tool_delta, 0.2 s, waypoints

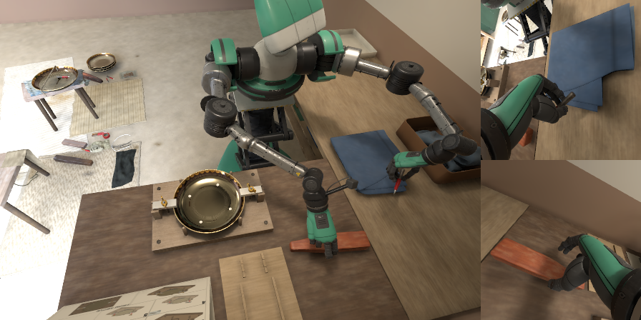R 285 752 264, 25 97 2, 7 0 -100, 69, tips 15 4 125, 24 89 126, 6 89 126, -10 40 66, -21 39 60. L 591 723 483, 16 96 -22, 71 -27 -65, 8, tips 15 -36 124, 20 -58 125, 4 -58 125, -13 -55 122, -28 -55 109. Base. Camera 796, 2 80 60, 100 -2 0

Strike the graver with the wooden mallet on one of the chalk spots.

R499499506500500500499t500500500i500500500m500500500r500500500l501500499 L500500500500500500492t498488496i500507498m500503499r501503499l500500500 B500500500
